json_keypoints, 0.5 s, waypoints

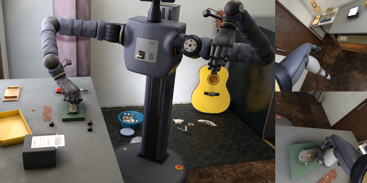R 469 -206 38, 0 -1 -100, 3 100 -1, 6, tips 17 32 107, 18 62 108, 6 43 74, -10 40 66, -21 39 59. L 374 410 346, 0 0 -100, -100 0 0, 96, tips 15 12 123, 21 -106 124, 4 -106 125, -13 -107 122, -28 -104 102. Camera 1607 669 740, -83 -39 -40, -45 89 6
{"right": {"points": [468.5, -205.4, 158.4, 468.3, -219.0, 38.5, 469.0, -193.2, 38.3], "thumb": [17.4, 31.8, 106.8], "index": [18.3, 62.0, 108.2], "middle": [6.2, 43.1, 73.6], "ring": [-9.6, 40.4, 66.0], "little": [-21.1, 38.8, 59.4]}, "left": {"points": [373.7, 410.3, 466.0, 315.7, 410.3, 346.0, 431.7, 410.3, 346.0], "thumb": [15.0, 12.0, 123.1], "index": [21.1, -105.7, 124.2], "middle": [4.0, -106.2, 125.3], "ring": [-12.6, -106.9, 121.5], "little": [-28.2, -104.4, 102.2]}}

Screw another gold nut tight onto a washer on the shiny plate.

{"right": {"points": [466.5, -205.0, 157.5, 478.2, -211.6, 37.6, 455.5, -198.5, 37.5], "thumb": [17.0, 31.9, 106.0], "index": [18.3, 62.0, 108.1], "middle": [6.2, 43.2, 73.7], "ring": [-9.7, 40.4, 66.1], "little": [-20.8, 38.8, 59.5]}, "left": {"points": [374.3, 410.2, 465.7, 316.2, 410.2, 345.7, 432.2, 410.1, 345.6]}}
